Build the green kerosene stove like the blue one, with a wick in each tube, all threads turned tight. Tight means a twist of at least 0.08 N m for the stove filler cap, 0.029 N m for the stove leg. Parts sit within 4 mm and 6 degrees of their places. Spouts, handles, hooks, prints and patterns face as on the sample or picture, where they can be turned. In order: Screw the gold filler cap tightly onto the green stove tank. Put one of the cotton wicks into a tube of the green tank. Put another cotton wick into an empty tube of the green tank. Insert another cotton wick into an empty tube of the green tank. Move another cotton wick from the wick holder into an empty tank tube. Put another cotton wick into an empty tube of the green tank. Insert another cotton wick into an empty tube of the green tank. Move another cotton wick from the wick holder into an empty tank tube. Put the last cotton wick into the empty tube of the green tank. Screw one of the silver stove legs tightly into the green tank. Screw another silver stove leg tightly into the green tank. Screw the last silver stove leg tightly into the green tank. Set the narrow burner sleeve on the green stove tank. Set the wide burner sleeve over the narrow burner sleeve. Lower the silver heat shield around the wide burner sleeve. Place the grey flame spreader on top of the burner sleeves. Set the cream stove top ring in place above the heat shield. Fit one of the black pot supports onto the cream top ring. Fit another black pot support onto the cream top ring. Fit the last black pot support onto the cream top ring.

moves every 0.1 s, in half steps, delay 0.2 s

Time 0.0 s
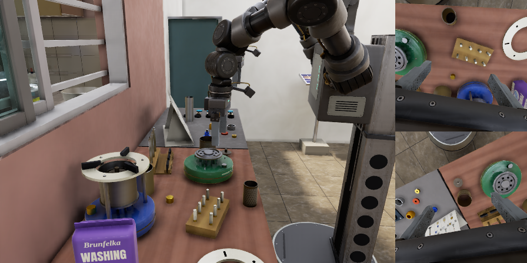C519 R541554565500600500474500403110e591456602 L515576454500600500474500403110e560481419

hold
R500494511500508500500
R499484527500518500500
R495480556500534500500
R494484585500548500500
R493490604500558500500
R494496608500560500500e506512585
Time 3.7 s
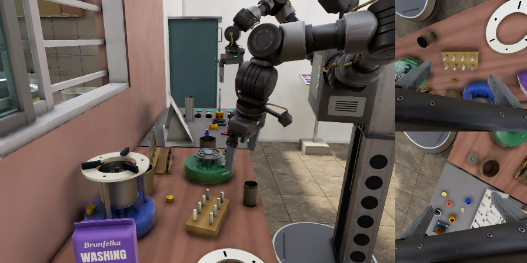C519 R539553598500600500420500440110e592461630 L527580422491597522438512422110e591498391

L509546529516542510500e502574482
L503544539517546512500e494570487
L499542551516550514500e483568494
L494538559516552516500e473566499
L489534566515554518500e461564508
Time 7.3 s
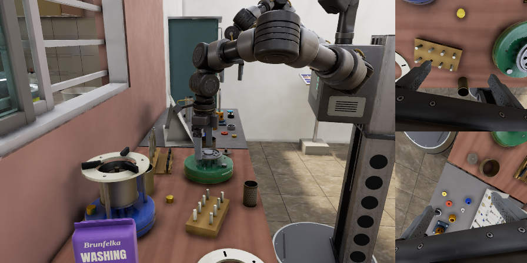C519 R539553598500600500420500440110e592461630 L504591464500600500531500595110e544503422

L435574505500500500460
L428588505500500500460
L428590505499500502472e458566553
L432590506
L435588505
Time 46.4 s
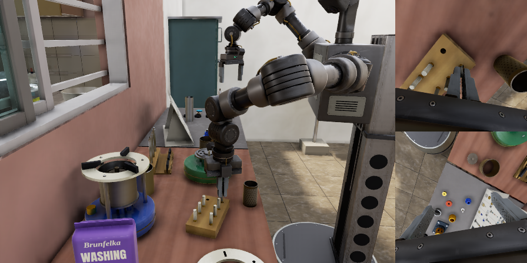C519 R539554599500600500420500440110e592461630 L518625454500600500598500519005e549526411

L500476500
L500464500
L500454506
L498452531500502500500
L492452559500504500500
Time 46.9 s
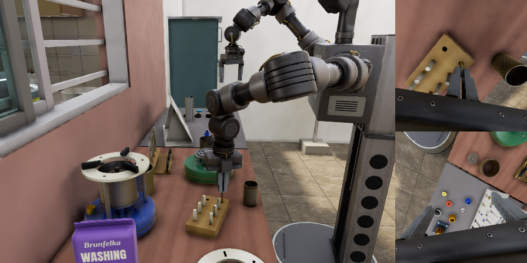C519 R539554599500600500420500440110e592461630 L519620454500600500598500519005e550524410

L488456583500504500500
L488460595500504500500
L488464600500504500500e449468578
L488466602500504500500e451466586
L488466602500506500500e456466588
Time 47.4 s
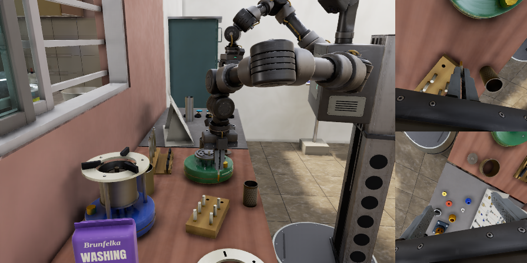C519 R539554599500600500420500440110e592461630 L516608472500600500599500516005e542518420

L489468604e461462592
L488468602500504500500e469458595
L488466602500506500500
L488468600
L488470602502504501500
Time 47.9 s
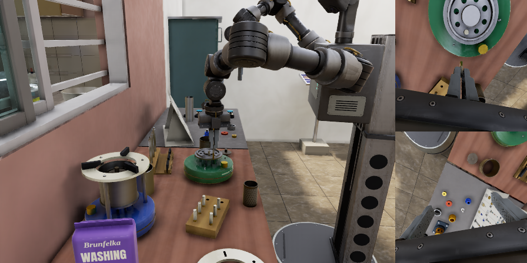C519 R539554599500600500420500440110e592461630 L513600499500600499599500511005e531508444

L488482602502506501500
L487496597
L489518574500504500500
L495536545
L498536518
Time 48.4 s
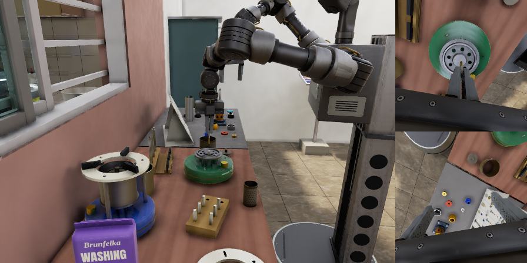C519 R539554599500600500420500440110e592461630 L510595525500600500600500507005e527505468

L499526504
hold
hold
L502500501
hold
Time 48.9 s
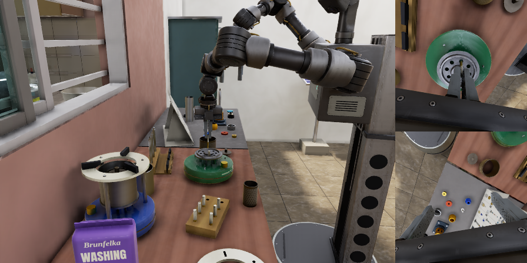C519 R539554598500600500420500440110e592461630 L509602529500600500600500506005e525510475

hold
L501504498
L501510498
L500516500
L500518500
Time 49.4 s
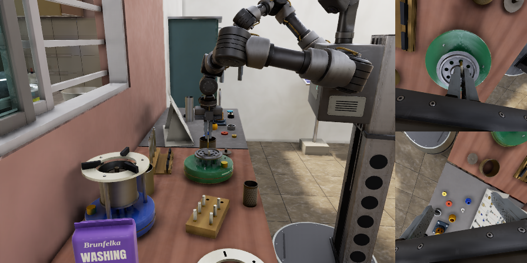C519 R539554599500600500420500440110e592461630 L509602529500600500600500506005e525510475

L500526500
L500534500
L500544500e495524507
L500552500e495528507
L500544500
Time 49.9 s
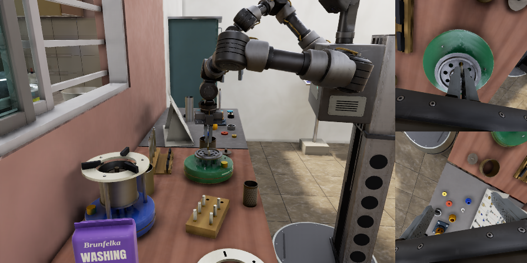C519 R539553598499600500420500440110e592461630 L509608529499600500600501506005e524513475

L502532501
L502520501
hold
hold
hold
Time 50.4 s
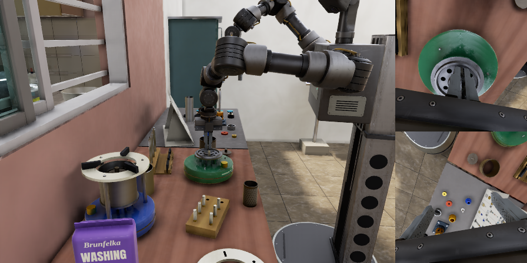C519 R539553598500600500420500440110e592461630 L509613529500600500600500506005e524517476

L500506500501500498510
L500502500501500498509
L500500500
L500492500
L502474501
L502458494
L499462466500496500500
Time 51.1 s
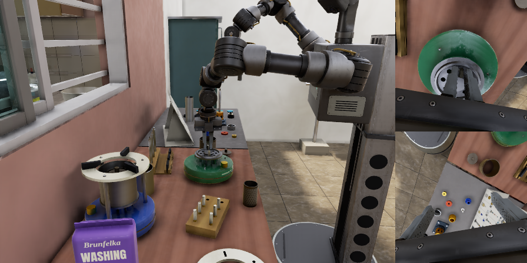C519 R539554599500600500420500440110e592461630 L509613529500600500600500506014e524517476

L493474434500492500500
L492490408500488500500
L492498396500486500500
L494504392500486500500
L494506392500486500500e524498409
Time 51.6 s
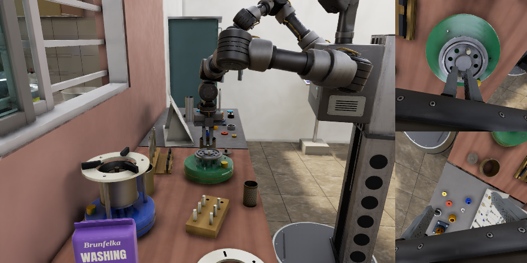C519 R539554599500600500420500440110e592461630 L508606517500600500599500512014e525512464

L493508394500488500500
L493506394500488500500
L493506394500486500500
L494506392500486500500
L493508394500486500500
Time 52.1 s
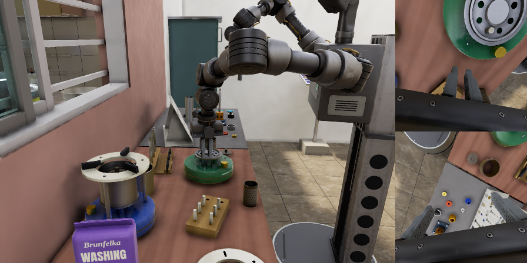C519 R539554599500600500420500440110e592461630 L506607489500600500597500523014e532512439

L493510394498486499500
L492516396498488499500
L492522402500488500500e534514451
L494530421500490500500
L497534448499492502500
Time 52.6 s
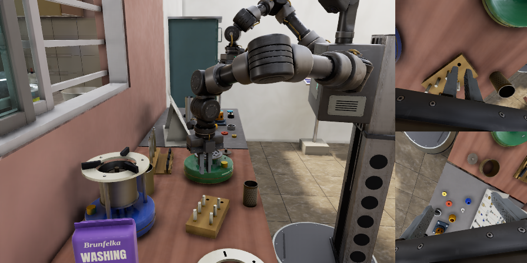C519 R539554599500600500420500440110e592461630 L504610461500600500594500535014e542516420

L499532474
L499522491
L500510500
hold
hold
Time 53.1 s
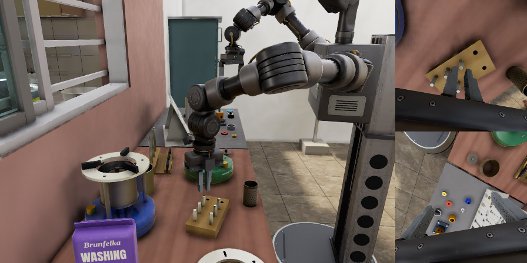C519 R539554598500600500420500440110e592461630 L503618448500600500591500541014e546520415

L500500500
L500502500
L500514500
L502526501
L500530500
